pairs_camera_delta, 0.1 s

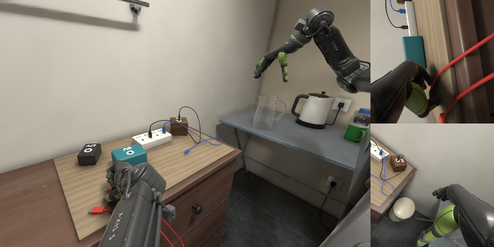R 348 -190 686, -5 93 37, -67 -31 68, 96, tips 15 -12 123, 21 106 124, 4 106 125, -13 107 122, -28 104 102. L -215 193 473, -79 54 28, -7 38 -92, 0, tips 17 -36 105, 18 -57 107, 6 -43 73, -10 -40 65, -21 -39 58. Base. Camera 378, 5 -93 -38

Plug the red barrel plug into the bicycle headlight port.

R: position x=+0 y=+0 z=+0 rotation rx=+0.0 ry=+0.0 rz=+0.0 | L: position x=+0 y=+4 z=+0 rotation rx=-0.3 ry=+0.0 rz=-0.2 thumb thumb_x=+3 thumb_y=-22 thumb_z=-14 index index_x=+5 index_y=+22 index_z=-15 middle middle_x=+0 middle_y=+0 middle_z=-3 ring ring_x=+0 ring_y=+0 ring_z=-3 little little_x=+1 little_y=-1 little_z=-3 | base forward=+0 left=+0 turn_left=+0.0
